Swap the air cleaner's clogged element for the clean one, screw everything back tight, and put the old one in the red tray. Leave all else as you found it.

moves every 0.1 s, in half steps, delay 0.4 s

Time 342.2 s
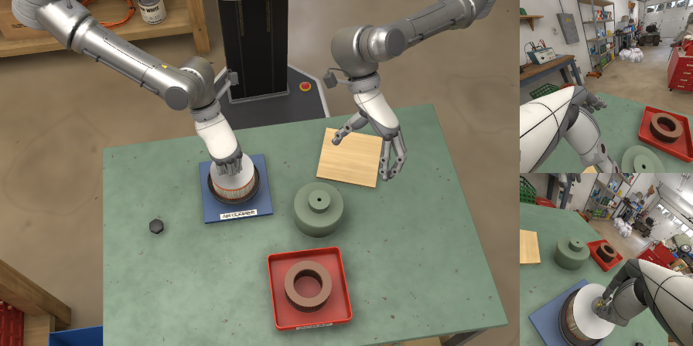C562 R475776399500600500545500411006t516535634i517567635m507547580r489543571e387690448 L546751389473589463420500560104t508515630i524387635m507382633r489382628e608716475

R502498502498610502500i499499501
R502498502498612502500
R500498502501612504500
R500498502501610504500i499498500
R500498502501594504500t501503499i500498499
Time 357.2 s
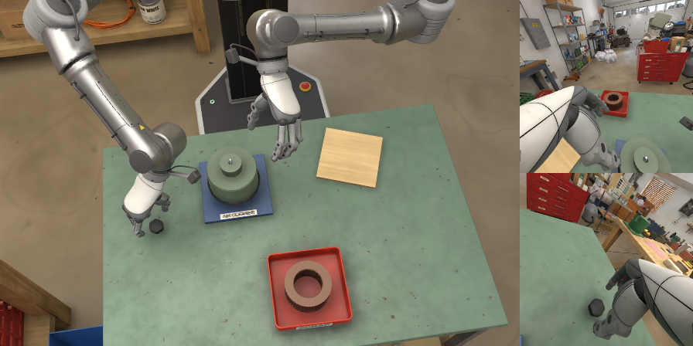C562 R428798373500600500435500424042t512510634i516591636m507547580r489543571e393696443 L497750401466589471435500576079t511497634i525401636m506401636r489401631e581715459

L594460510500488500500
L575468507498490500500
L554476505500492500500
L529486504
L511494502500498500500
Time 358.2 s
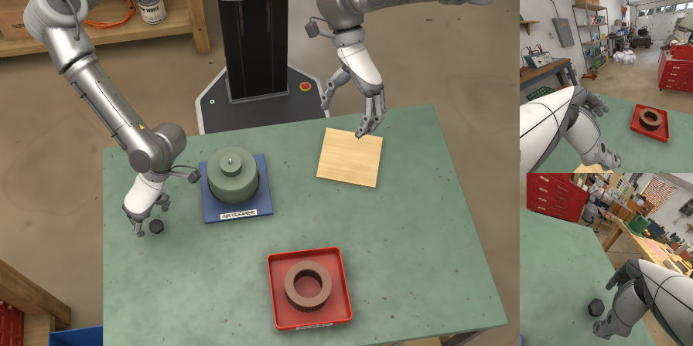C562 R428798373500600500435500424042t512510634i516591636m507547580r489543571e393697443 L536735403470588464424500564079t511497634i525401636m506401636r489401631e607708476

R498508502500468500500i500495500e489502504
R498512502500466500500t500502500i500495500
R500516502500470500500t500502500i500495500
R501526504500480500500t500502500i500495500
R500528502498490500500t500502500i500495500
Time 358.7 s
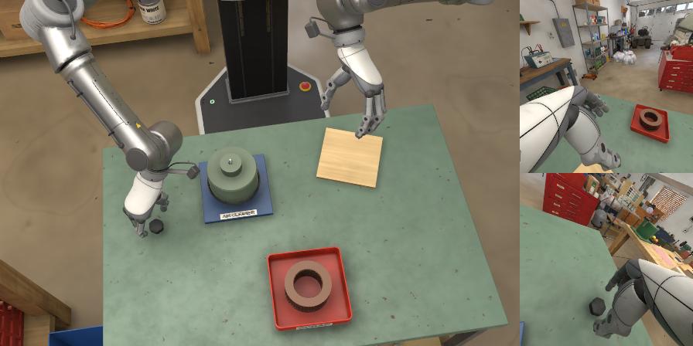C562 R428799373500600500446500416038t512512634i516587636m507547580r489543571e391697444 L536735404470588464423500564079t511497634i525401636m506401636r489401631e607707476

R500520502t500503500i500495500
Rt501503500i500495500
R501498504500500498500t501504500i500494500
R501496504t501504500i500494500
Rt501504500i500494500
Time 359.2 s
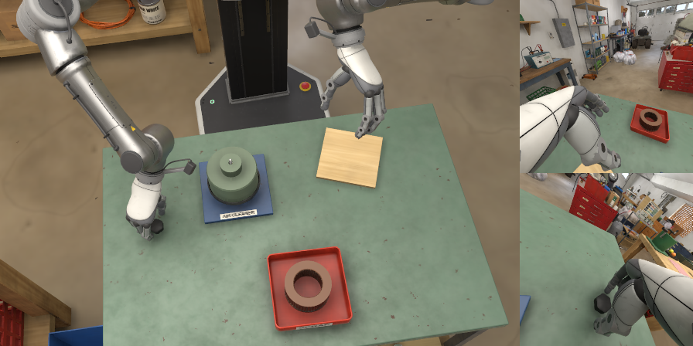C562 R428805373499600500464500407032t513515634i516580636m507547580r489543571e389699445 L535735403470588464423500564079t511497634i525401636m506401636r489401631e607707476

Rt501505500i500494500
Rt501505500i500494500
Rt501505500i500494500
Rt500503500i500495499
Rt500509499i501490497m500500498r500501498
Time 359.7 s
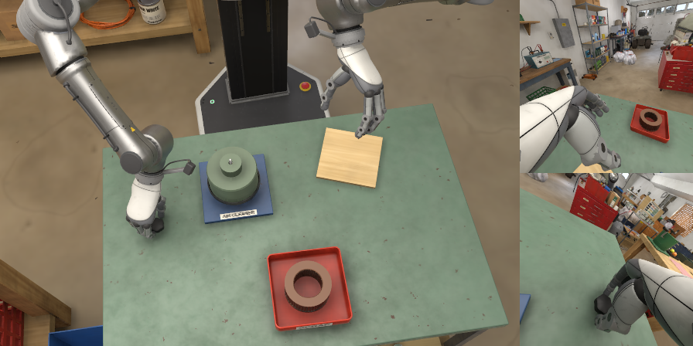C562 R428805373500600500464500407022t514521634i517572636m507547580r489543571e388699445 L535735404470588464423500564079t511497634i525401636m506401636r489401631e607707476

Rt501515497i502485495m500500496r500500497
Rt501517496i502485494r500500497
Rt502519496i503483495m500500497r500500497
Rt502519496m500500497r500500497
R500496502t501518496m500500497r500500497
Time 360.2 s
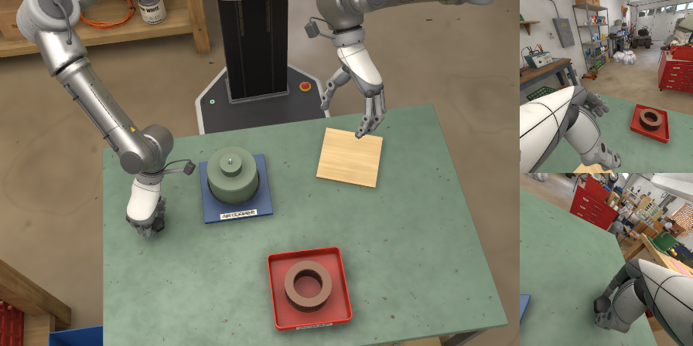C562 R428805373500600500464500407018t514522634i516567636m507547579r489544570e388699445 L536735403470588464423500564079t511497634i525401636m506401636r489401631e607707476

R500486502t501518496m500500497r500501497
R503472504t501518496m500500497r500501497
R507454505500498500500t501518496m500500497r500501497
R514442509500492502500t501518496m500500497r500501497
R535430522500482500500t501518496i502482494m500500497
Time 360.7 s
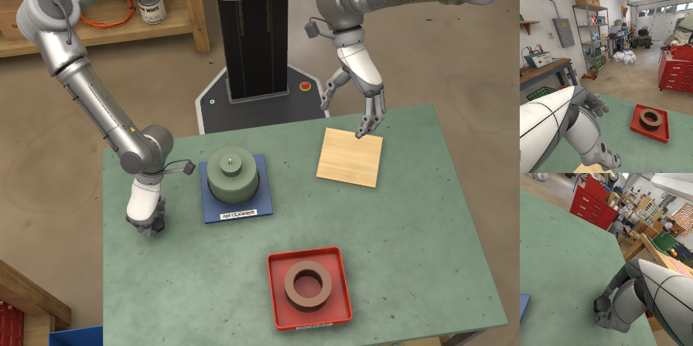C562 R428805373500600500464500407017t514524634i517567636m507547574r489543565e388699445 L535735403470588464423500564079t511497634i525401636m506401636r489401631e607707476

R553422530500472500500t501518496m500501497r500501498
R566422536502466500500t501517496r500502499
R571428537502462500500t501518496e503464514
R573436538502462500500t501518496e506466511
R573440538502462500500t501517496
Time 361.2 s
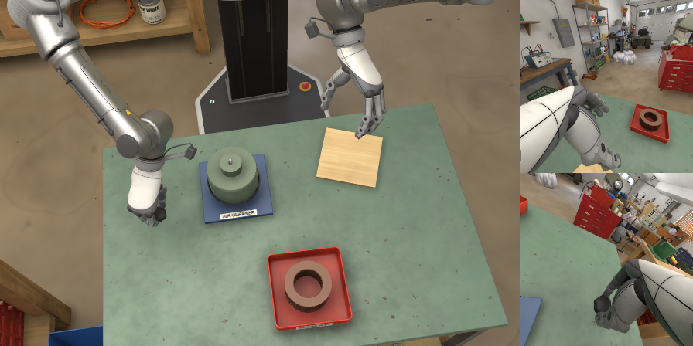C562 R433791376500600500472500404017t514524634i516567636m507547570r489545561e386693448 L535735403470588464423500564079t511497634i525401636m506401636r489401631e607707476

R571446539502462500500t501517496
R571450539502462500500t501517496
R571456539502462500500t501517496
R571460539502462498500t501517496
R571466537502462498500t501517496
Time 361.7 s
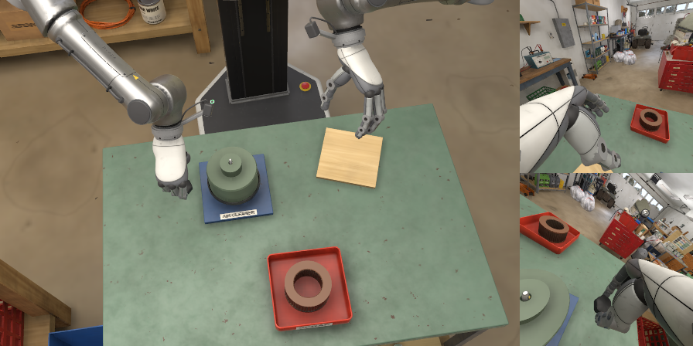C562 R451774385499600500505500400018t514524634i516567636m507548568r489547560e385683453 L536735403470588464423500564079t511497634i525401636m506401636r489401631e607707476

R566474536502464500500t501517496e520496490
R553490530502470500500t501517496e522500487
R539504521500480498500t501517496
R519506513500490498500t501517496
Rt501517496
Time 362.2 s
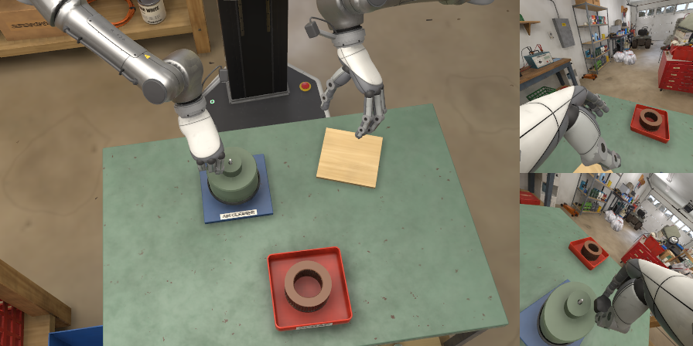C562 R469764395499600501539501408018t514524634i516567636m507548568r489547560e387679454 L536735404470588464423500564079t511497634i525401636m506401636r489401631e607707476

R500500502t500517496
Rt500517496
Rt500517496
Rt500517496
R501498504t500517496
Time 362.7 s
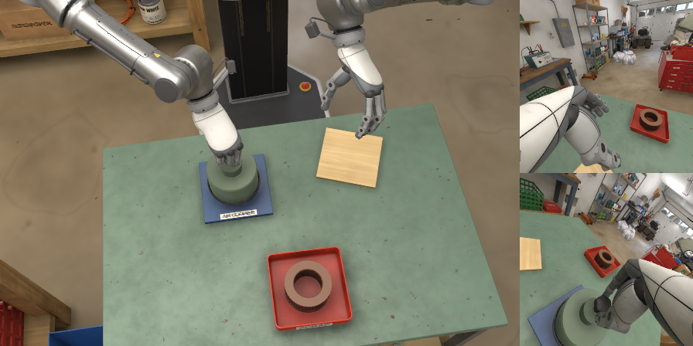C562 R476764398499600501550501414018t514524634i516567636m507548568r489547560e390679452 L536735403470588464423500564079t511497634i525401636m506401636r489401631e607707476

R501504504t500517496
R501510504t500517496
R501512504t500517497
R501512504t500517497
R501512504t500517496
R500512502t500518496
R500508502t500518496
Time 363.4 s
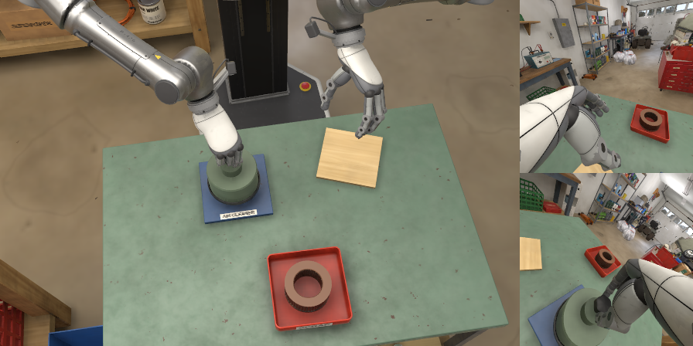C562 R476766398499600501550501413018t514524634i516567636m507548568r489547560e390679451 L536735404470588464423500564079t511497634i525401636m506401636r489401631e607707476

Rt500518496
Rt500518496
Rt500518496
Rt500518496
Rt500518496
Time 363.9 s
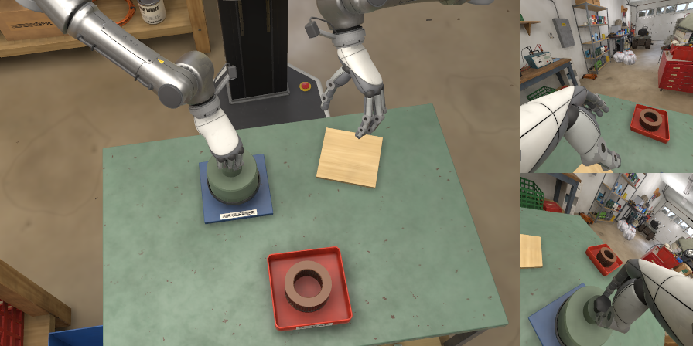C562 R476769398499600501550501413018t514523634i516567636m507548568r489547560e391681450 L536735403470588464423500564079t511497634i525401636m506401636r489401631e607707476

R500498502500510500500t500518496
R500498502500526500500t500518496
R498498502500538500500t500518496
R498498502500542502500t500518496
R498498502500542502500t500518496
R498498502498542502500t500518496e547484489
R498498502498544502500t500518496
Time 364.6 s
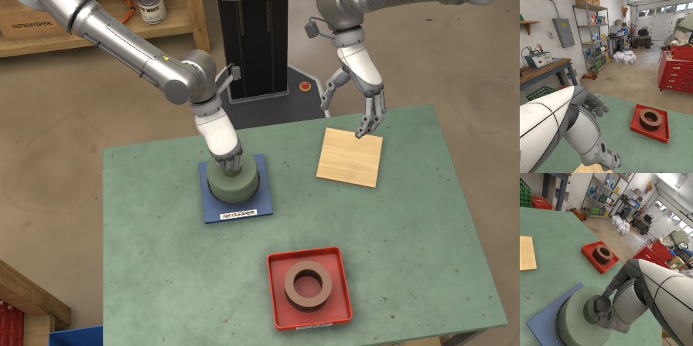C562 R476769398500600501539501408018t514523634i516567636m507548568r489547560e392680450 L536735403470588464423500564079t511497634i525401636m506401636r489401631e607707476

R498498502498544502500t500518496
R498498502500542502500t500518496
R498498502500542502500t500518496
R499498504500542502500t499518496 L498498502
R499498504500544502500t499518496
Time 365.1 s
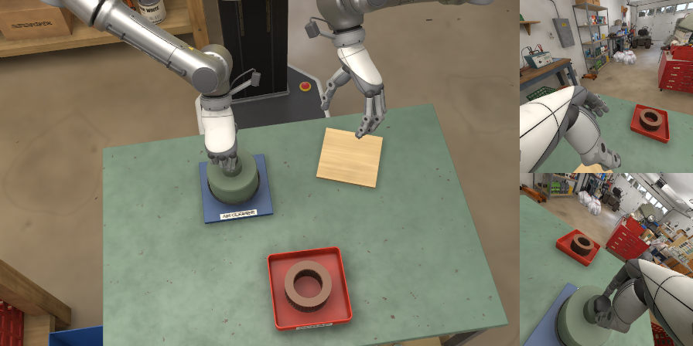C562 R475769398500600501502501400018t514523634i516567636m507548568r489547560e401675448 L536735404470588464423500564079t511497634i525401636m506401636r489401631e607707476

R499498504500542502500t499518496
R499498504498542502500t499518496
R499498504498542502500t499518496e545502489
R499498504500542502500t499518496
R499498504500534500500t499518496
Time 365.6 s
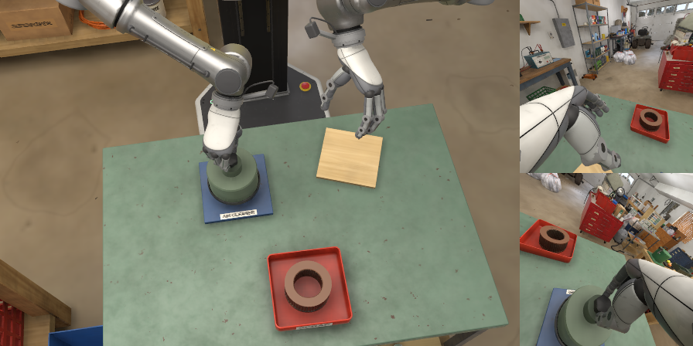C562 R475769398500600501464501407018t514523634i516567636m507548568r489547560e411674446 L536735403470588464423500564079t511497634i525401636m506401636r489401631e607707476

Rt499518496
Rt499518496i503482494
Rt499518496
Rt499518496
Rt499518496
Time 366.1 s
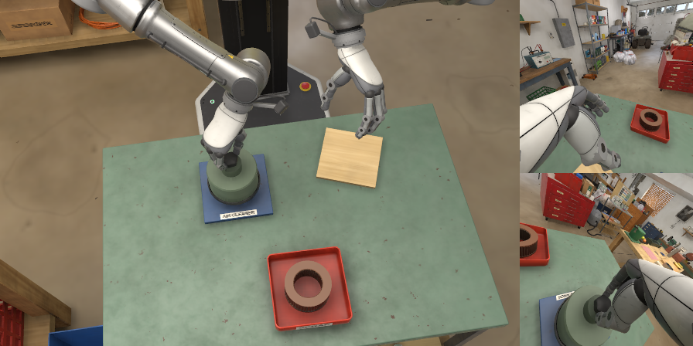C562 R474769398499600501435500424018t514523634i516567636m507548568r489547560e420675444 L536735403470588464423500564079t511497634i525401636m506401636r489401631e607707476

Rt499518496
Rt499509498i501491497
Rt500501500i500499500
Rt500499500i500501500
hold
Rt500499500i500500499
Rt500499500
Rt499495500i499504500m500500501
Rt499493500i500511500m500501504r500498505
Rt499491499i500516499m500499505
Rt499495499i500510499m500499508r500499506
Rt500499500m500498508r500499506
Rt500502500m500500506r500499505
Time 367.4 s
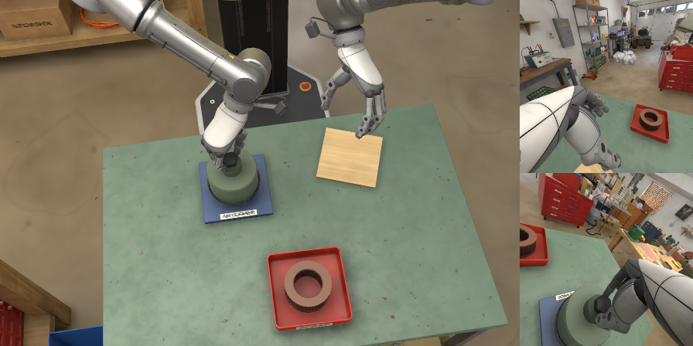C562 R474769398499600501435500424022t514521634i516571636m507548568r489547560e421675444 L536735403470588464423500564079t511497634i525401636m506401636r489401631e607707476

R498498500t500503500m500500503r500498504
R499498496t500503500i500499500r500499502
R500498492498500498500t500503500m500500501
R502498489
R503498485
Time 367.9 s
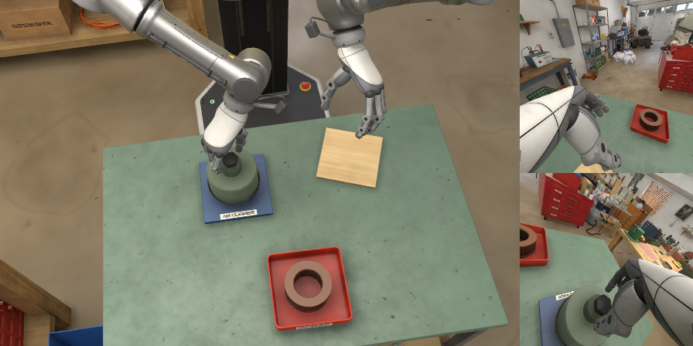C562 R474769398499600501435500424035t513514634i516584635m507547579r489544569e421675444 L536735403470588464423500564079t511497634i525401636m506401636r489401631e607707476

R506498478
R502498471
R493498463t500503500
R477500466t501504500
R461500477t501506500
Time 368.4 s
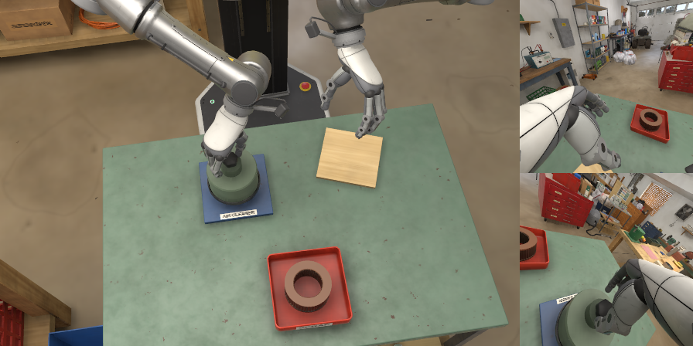C562 R475769396500600500435500424032t513517634i516584635m507547580r489543571e421676443 L536735404470588464423500564079t511497634i525401636m506401636r489401631e607707476

R452500495
R446500517t501505500
R458498535
R479498547e486488511
R503498546t499496501
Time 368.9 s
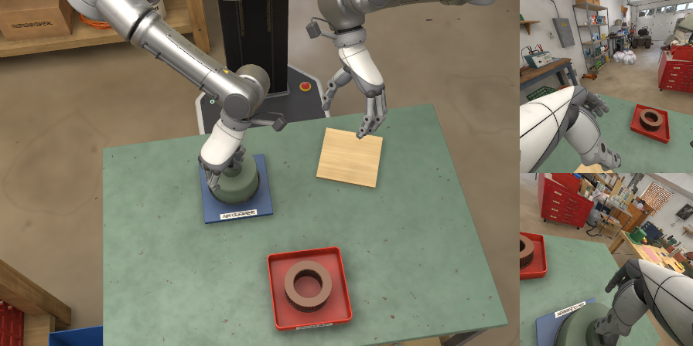C562 R473769387501600500435500424033t513516634i516584635m507547580r489543571e420678442 L536735403470588464423500564079t511497634i525401636m506401636r489401631e607707476

R524498538t499495500
R538500527
R545500511t499493500
R544498493t499495500
R538498478
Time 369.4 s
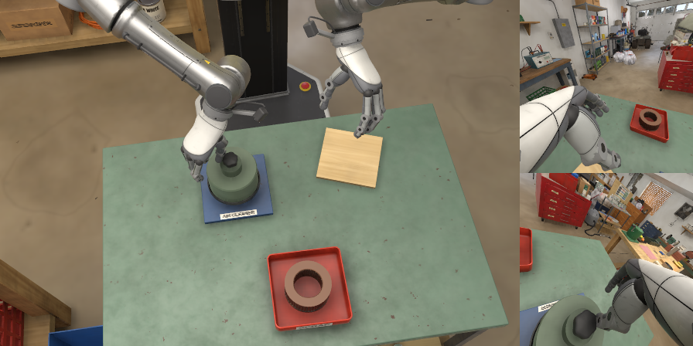C562 R465769395500600500435500424025t514524634i516584635m507547580r489543571e413675445 L535734404470588464424500564079t511497634i525401636m506401636r489401631e607707476

R522498467
R502500461t500502500
R485498464t500503500
R470498471t501504500
R456498486t501506500
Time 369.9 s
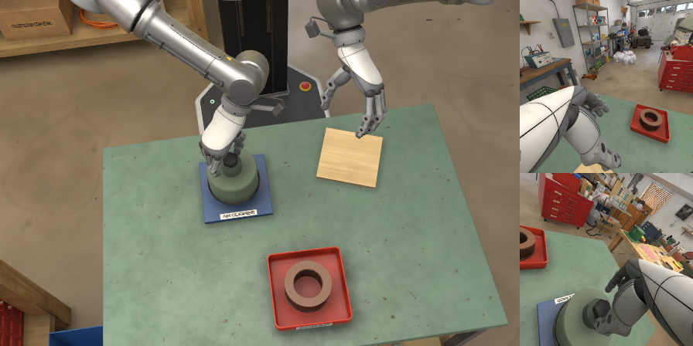C562 R475769396500600500435500424034t513514634i516584635m507547580r489543571e421676443 L536735404470588464423500564079t511497634i525401636m506401636r489401631e607707476

R448500504t501508500
R446500527
R462498544
R489498549t499496500e493488507
R513500544t499495500e513488502
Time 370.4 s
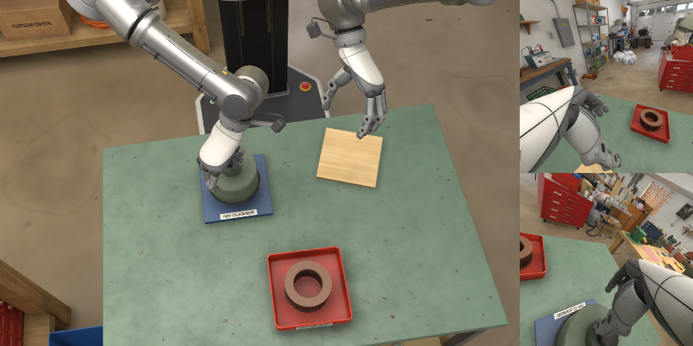C562 R473769387501600500434500425034t513514634i516584635m507547580r489543571e420678442 L536735403470588464423500564079t511497634i525401636m506401636r489401631e607707476

R531500533 Le499512496
R543500520t499494500
R536500509t499495500
R521498504t499497500
hold
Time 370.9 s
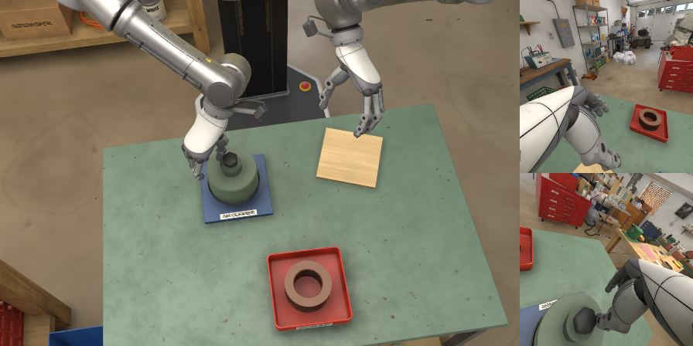C562 R465769396500600500435500424026t514523634i516584635m507547580r489543571e413675445 L535734404470588464424500564079t511497634i525401636m506401636r489401631e607707476

Rt500501500
Rt500502500
R505498495
R519498484t500502500
R523498471
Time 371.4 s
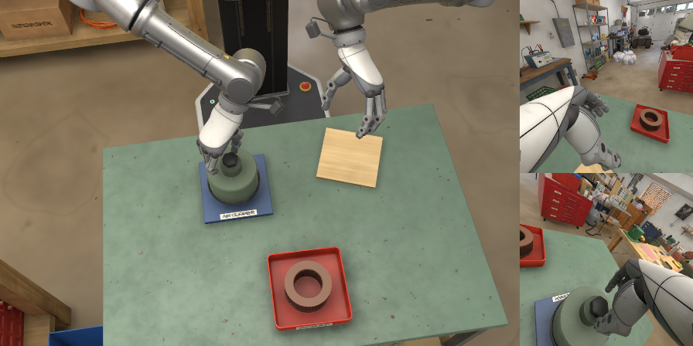C562 R472769398500600500435500424033t513515634i516584635m507547580r489543571e419674444 L536735403470588464423500564079t511497634i525401636m506401636r489401631e607708476

R513500463t501504500
R495500462
R477498466t501505500
R461498477
R450498496
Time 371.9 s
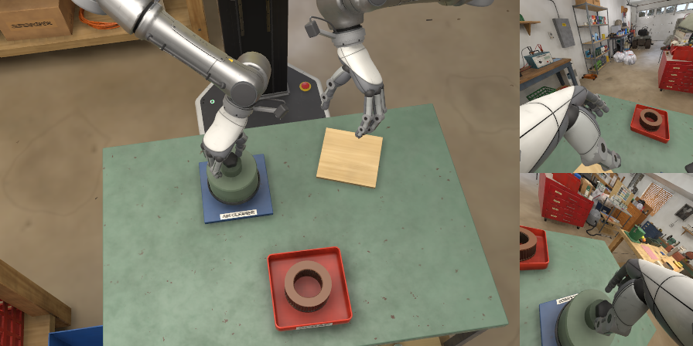C562 R475769395500600500435500424034t513515634i516584635m507547580r489543571e422676443 L536734404470588464423500564079t511497634i525401636m506401636r489401631e607708476

R450500516t500502500
R462498534
R480498545t499497500
R501500547t499495500
R522500540t499494501
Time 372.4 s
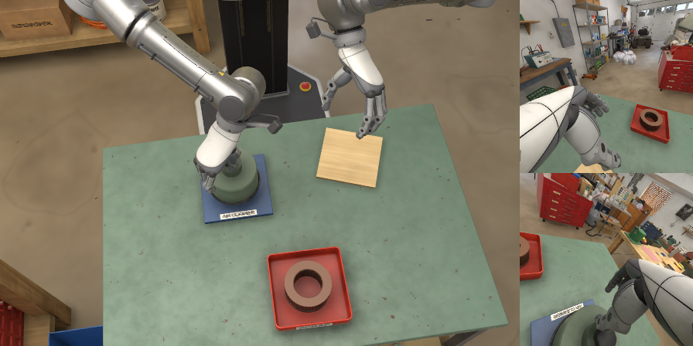C562 R470769387500600500434500424027t514522634i516584635m507547580r489543571e418678442 L536735403470588464423500564079t511497634i525401636m506401636r489401631e607708476

R538500529t498492501
R546498513t498491501
R547498493e549506488
R538500476
R522498467
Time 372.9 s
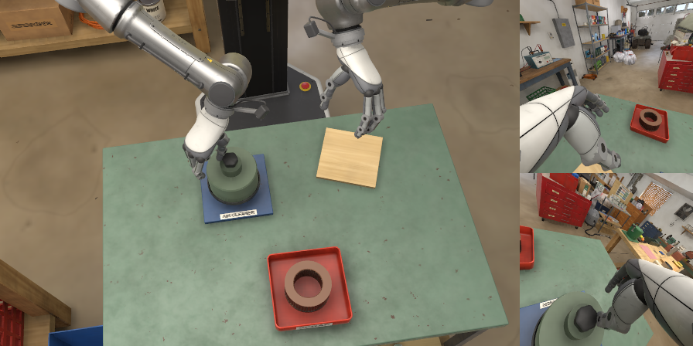C562 R466769396500600500435500424025t514524634i516584635m507547580r489543571e413675445 L535734404470588464423500564079t511497634i525401636m506401636r489401631e607708476

R503498463t500503499
R485498464
R468498472t501504499
R456498484t501505500
R450500506t501507500
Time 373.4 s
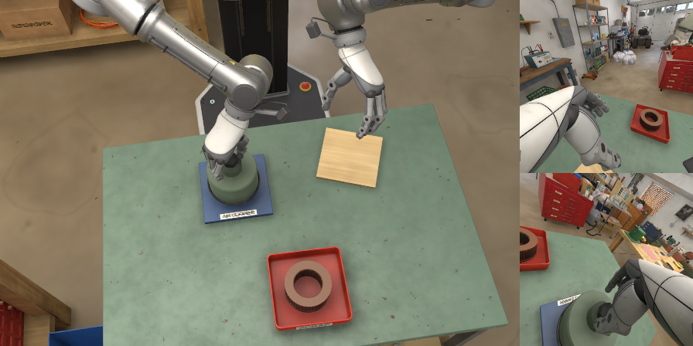C562 R476770394500600501435500424035t513514635i516584635m507547580r489543571e422676443 L536735403470588464423500564079t511497634i525401636m506401636r489401631e607708476

R447500529t501505500
R464498544500498500500
R487500549t499496501
R513500544t499495501
R531500534t499495501
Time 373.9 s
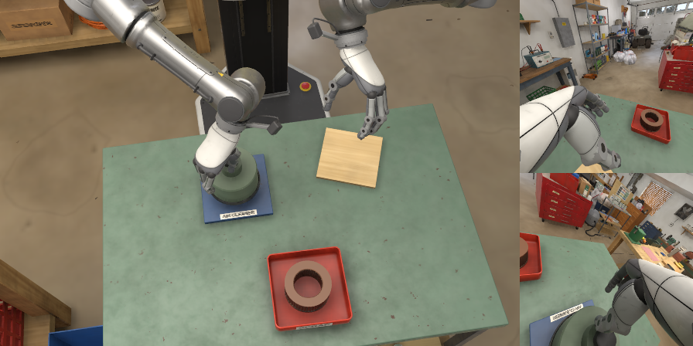C562 R470770387500600500434500425028t514521634i516584635m507547580r489543571e417678443 L537735403469588464423500564079t511497634i525401636m506401636r489401631e607708476

R542500518t499494500
R546500503
R539498500t500498500
R525498511t500501500e528500496
R512498518t500502500
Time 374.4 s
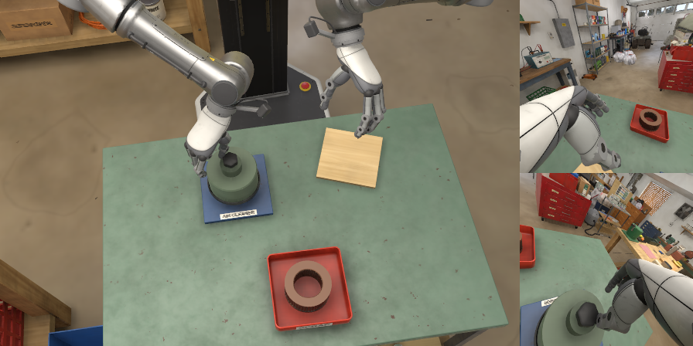C562 R467770397500600500435500424028t514521634i516584635m507547580r489543571e414675445 L535734404470588464423500564079t511497634i525401636m506401636r489401631e607708476

hold
hold
Rt500501500
hold
hold
